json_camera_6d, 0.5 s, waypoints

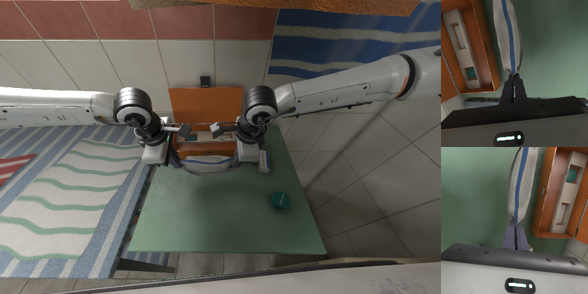R 55 55 511, -9 53 85, -2 -85 53, 3. L -148 57 509, 8 51 86, 2 86 -51, 4. Base. Head -4 49. Camera 519, 0 -66 -75
{"right": {"position": [0.055, 0.055, 0.511], "rotation": [-0.996, -0.030, -0.086, -0.020, -0.850, 0.527], "gripper": 0.003}, "left": {"position": [-0.148, 0.057, 0.509], "rotation": [0.997, -0.057, -0.056, 0.020, 0.858, -0.514], "gripper": 0.004}, "base": [0.000, 0.000, 0.000], "head": [-0.077, 0.852]}

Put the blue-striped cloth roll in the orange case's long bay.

{"right": {"position": [0.046, -0.047, 0.592], "rotation": [-0.994, -0.003, -0.109, -0.043, -0.908, 0.418], "gripper": 0.001}, "left": {"position": [-0.157, -0.041, 0.584], "rotation": [0.996, -0.074, -0.044, 0.049, 0.911, -0.409], "gripper": 0.000}, "base": [0.000, 0.000, 0.000], "head": [-0.077, 0.852]}
